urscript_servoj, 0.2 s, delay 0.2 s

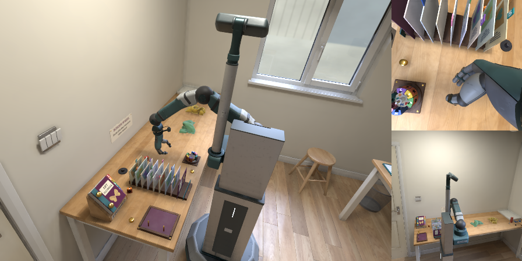R joints -92 56 77 57 -58, 60 511 101, 53 -45 -72, -69 27 -67, 35, tips 15 22 124, 21 71 126, 4 72 126. Torso joints 701. Base. Camera -954 62 967, 82 22 -53, 31 -95 9
servoj([-1.6107, 0.9785, 1.3517, 1.0035, -1.0119])
rq_move(163)
set_thumb([0.015, 0.022, 0.124])
set_index([0.021, 0.071, 0.126])
set_middle([0.004, 0.072, 0.126])
set_torso([0.701])
set_base([0.000, 0.000, 0.0000])

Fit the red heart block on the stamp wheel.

servoj([-1.6522, 1.0417, 1.2254, 1.0175, -1.5252])
